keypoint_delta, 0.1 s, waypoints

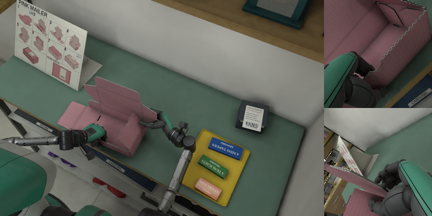R -71 1097 648, -100 4 6, 7 14 99, 28, tips 16 31 124, 21 79 125, 4 69 125, -13 82 122, -28 71 109. L -246 1190 587, 5 100 7, -66 8 -75, 0, tips 17 -38 122, 19 -51 125, 6 -47 124, -11 -43 120, -28 -49 109. Base. Camera 1208, 1 84 54, 100 -1 0

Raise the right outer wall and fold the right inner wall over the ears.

R489522504500499494500501503t500498500i500501500m500498499r500500500l500501500 L502514502496499496496500496t502473487i500517492m499508495r500501500l500500500 B500500500
